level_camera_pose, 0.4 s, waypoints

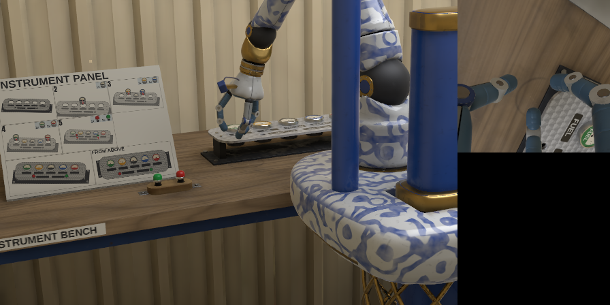R 2 444 1763, -27 96 6, -24 -12 96, 42, tips 0 -29 146, 26 14 147, -25 14 147. Base. Camera 554, -1 28 96, 100 4 0
R501611691473596506476488596042t500500500i500500500m500500500 B500500500

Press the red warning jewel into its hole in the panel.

R470618663496600501468498595041i500500499m500500499
